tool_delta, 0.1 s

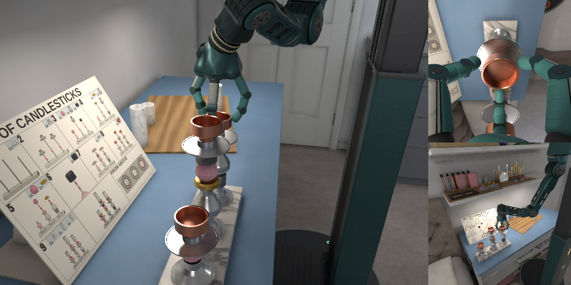R 10 295 708, 0 100 0, 75 0 -66, 63, tips 0 -40 152, 34 20 152, -34 20 152. Base. Camera 1285, 0 45 89, 100 -1 0

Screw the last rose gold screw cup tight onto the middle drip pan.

R500500500500500489501t500499501i500500500m500500500 B500500500
